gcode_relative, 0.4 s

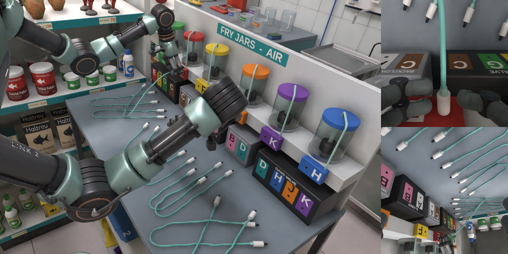R 556 -41 1070, 9 66 -75, -99 14 0, 126, tips 0 -75 146, 12 74 147, -12 74 147. L 629 411 1008, 22 4 -97, -18 98 0, 24, tips 0 21 129, 12 -20 131, -12 -20 131. Base. Camera 295 -604 1516, 32 74 -59, 94 -34 7

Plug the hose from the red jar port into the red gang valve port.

T1 G91 G1 X-0.2 Y-0.3 Z0.1
T2 G91 G1 X-38.5 Y48.8 Z15.0 A-0.4 B1.3 C5.0 S23.6
